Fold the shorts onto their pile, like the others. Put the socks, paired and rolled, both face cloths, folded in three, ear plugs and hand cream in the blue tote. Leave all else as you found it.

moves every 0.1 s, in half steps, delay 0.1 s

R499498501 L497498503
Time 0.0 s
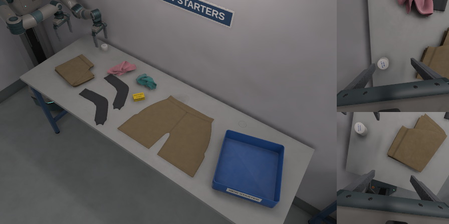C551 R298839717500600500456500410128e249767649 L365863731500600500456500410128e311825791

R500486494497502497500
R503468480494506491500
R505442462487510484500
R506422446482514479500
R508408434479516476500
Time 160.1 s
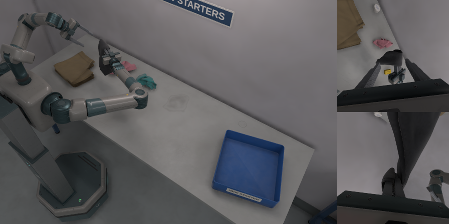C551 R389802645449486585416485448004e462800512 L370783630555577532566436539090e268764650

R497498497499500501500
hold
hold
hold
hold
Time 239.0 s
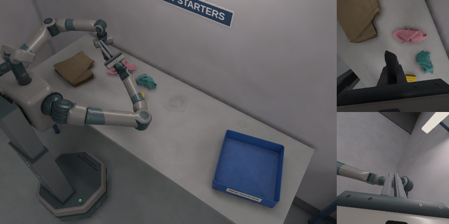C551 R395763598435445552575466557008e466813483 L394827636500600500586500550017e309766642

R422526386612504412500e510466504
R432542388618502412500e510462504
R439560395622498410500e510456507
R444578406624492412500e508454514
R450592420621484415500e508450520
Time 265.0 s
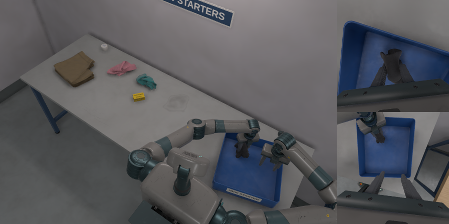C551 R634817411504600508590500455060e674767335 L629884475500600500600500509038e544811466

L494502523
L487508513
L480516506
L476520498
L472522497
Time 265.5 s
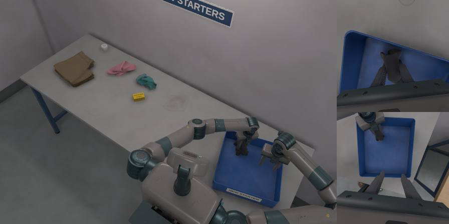C551 R634817411504600508590500455060e674767335 L628885479500600500600500510038e544811466

L469518494
L466514494
L465510495
L465508495e472508522
L469504497
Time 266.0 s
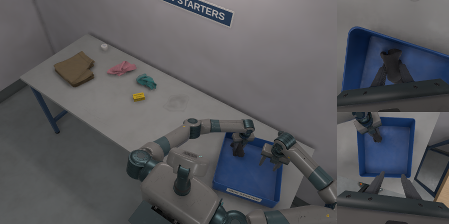C551 R634817411504600508590500455060e674767335 L622889479500600501600500509038e537815470

L476500498
L484500498
hold
L494500497
hold
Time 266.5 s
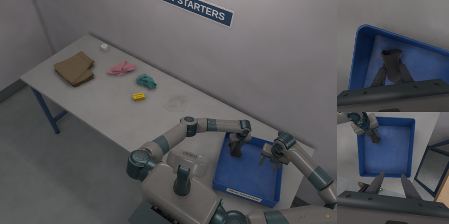C551 R634817411504600508590500455060e674767334 L619890479500600501600500510038e533816473

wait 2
L497496500499500499509
L497494500499500499523
L497492500
L497490500500500500514
L497490500
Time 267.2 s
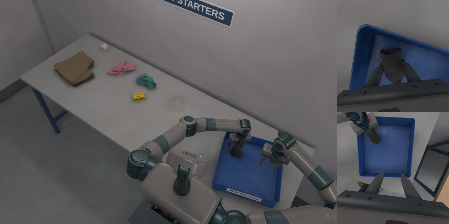C551 R634817411504600508590500455060e673767335 L618890479500600500600500510061e533816474

L499492499500500500515
L497494497
L497494497500500500514
hold
L497496500500500500506
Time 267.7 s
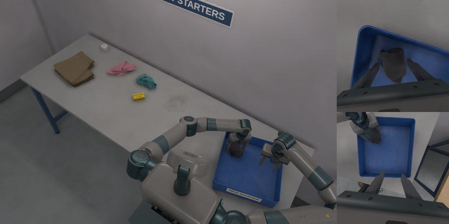C551 R634817411504600508590500455060e674767335 L618889478500600500600500510104e533815474

L497496500
hold
hold
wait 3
L496480499
L496462499
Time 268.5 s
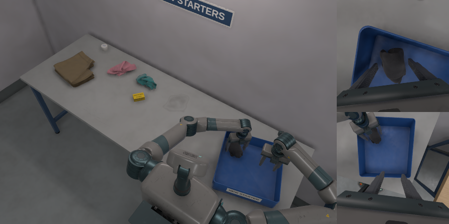C551 R634817411504600508590500455060e674767335 L618888479500600500600500510110e533815474

L497438500
L497424500
L497414500
L494412497500504500500
L490412493500512500500
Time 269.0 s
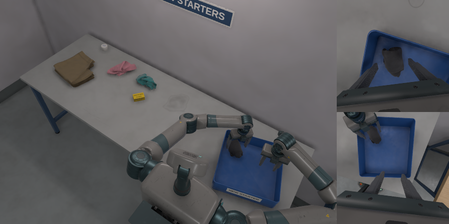C551 R634817411504600508590500455060e674767335 L618877478500600500600500510110e533810476

L485414487500522500500e498454516
L475416480500528500500e491456520
L466420474500530500500e483460522
L459426467500528500500
L456432464500526500500
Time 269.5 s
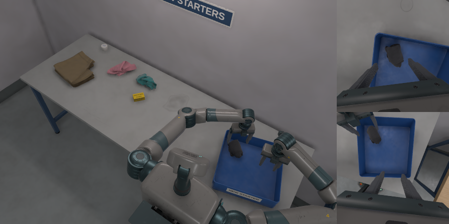C551 R634817411504600508590500455060e674767334 L615860476500600500600500496110e530802480

L459446467499522501500
L468458473499518501500
L479474481
hold
hold
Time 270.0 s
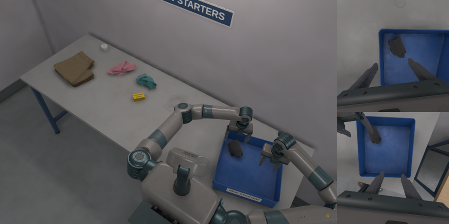C551 R634817411504600508590500455060e674767334 L609850470501600500598499481110e526798484

L496498499
hold
hold
R494506520500502500503 L486494511503504500500e487484510
R494514542501504501508 L472488525504510499495e472466522
R491526571503506500500 L454480542506516497500e452462534
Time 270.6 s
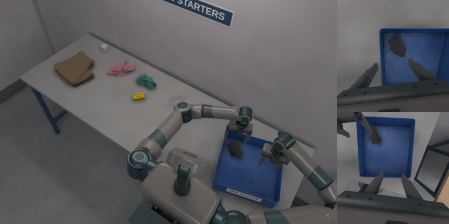C551 R634817412504600508589500455068e673767335 L608849470500600501598500479108e525797484

R491532590501506499505 L443476553506520497497
R488536602503508497500 L434474559506522497500
R489538606503508497505e482512590 L434474562506524497497
R489538606504508499500 L434472562507524499500
R489538606504508499505 L434472562509524497496
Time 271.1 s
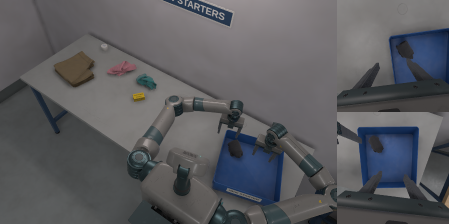C551 R633824431505600508587500451078e671770350 L596845482503600505594499465099e513791492

R489538606506508497500 L434472562509524497500
R489538606506510497505 L433472563509524497497
R488538607506510497500 L434472562507524499500
R491538605504510499500 L434472559507522499500
R492530589 L444476549506520497500e442484515
